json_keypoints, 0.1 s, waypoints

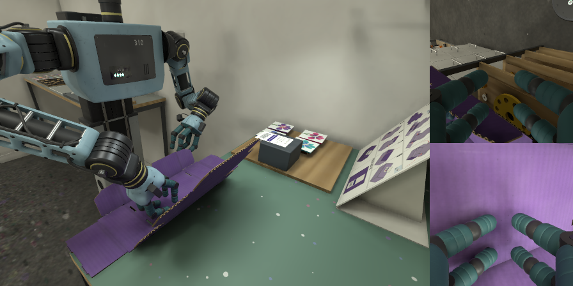R 438 -147 20, -1 50 -87, -2 87 50, 13, tips 19 -12 129, 19 17 130, -19 17 130, -19 -12 129. L 279 52 37, 1 -71 -71, -2 71 -71, 23, tips 19 20 131, 19 -20 131, -19 -20 131, -19 20 131. Base. Camera 803 -405 416, -55 70 -45, 77 63 3
{"right": {"points": [438.8, -207.2, 123.9, 438.1, -161.5, 11.7, 437.3, -132.9, 28.2], "thumb": [18.5, -12.0, 128.5], "index": [18.6, 17.2, 130.4], "middle": [-18.6, 17.2, 130.4], "ring": [-18.6, -11.8, 128.7]}, "left": {"points": [277.3, 136.4, 122.3, 278.7, 66.9, 22.1, 279.5, 36.2, 52.8], "thumb": [18.7, 19.6, 130.9], "index": [18.6, -20.0, 131.3], "middle": [-18.6, -20.1, 131.5], "ring": [-18.6, 20.4, 131.2]}, "base": [0.0, 0.0, 0.000]}

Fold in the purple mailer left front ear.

{"right": {"points": [437.6, -206.3, 120.6, 436.8, -163.8, 6.7, 435.8, -130.4, 25.7], "thumb": [18.5, -17.3, 130.4], "index": [18.6, 17.3, 130.4], "middle": [-18.6, 17.3, 130.3], "ring": [-18.6, -17.3, 130.6]}, "left": {"points": [315.6, 143.5, 117.3, 316.9, 74.3, 16.7, 317.7, 43.0, 48.1], "thumb": [18.7, 19.1, 130.8], "index": [18.6, -20.5, 131.7], "ring": [-18.6, 20.6, 131.1]}, "base": [-0.3, -0.1, 0.000]}
